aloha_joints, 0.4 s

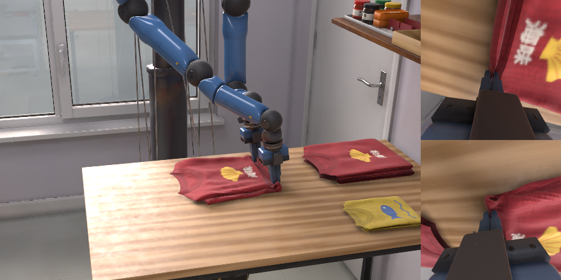R joints -28 53 24 6 -73 36, 625 104 32, 2 12 -99, -16 -98 -12, 6. L joints -17 1 107 -7 -105 6, 442 131 32, 8 9 -99, -16 -98 -11, 6. Torso joints 707. Base. Camera 2157 -888 944, -83 40 -39, 43 90 1
[-0.305, 0.026, 1.866, -0.121, -1.838, 0.106, 0.06, -0.493, 0.923, 0.420, 0.106, -1.269, 0.628, 0.06, 0.707, 0.000, 0.000, 0.000]

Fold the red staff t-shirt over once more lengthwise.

[-0.301, 0.026, 1.864, -0.120, -1.835, 0.104, 0.05, -0.494, 0.940, 0.385, 0.105, -1.252, 0.629, 0.05, 0.707, 0.000, 0.000, 0.000]
